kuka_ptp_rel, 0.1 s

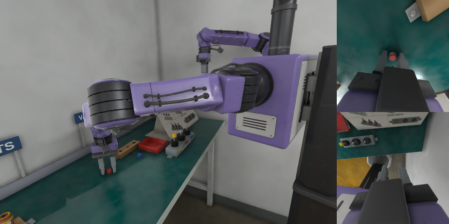R joints 137 43 67 101 -17 -117 68, 460 -180 348, 0 0 -100, 39 -92 0, 31. L joints 95 71 64 90 -66 -81 14, 495 439 16, 0 0 -100, -47 -88 0, 33. Torso joints 715. Base. Camera -122 651 419, 71 -65 -27, -68 -73 -5

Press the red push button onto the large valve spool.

L: GRIP(9.2)
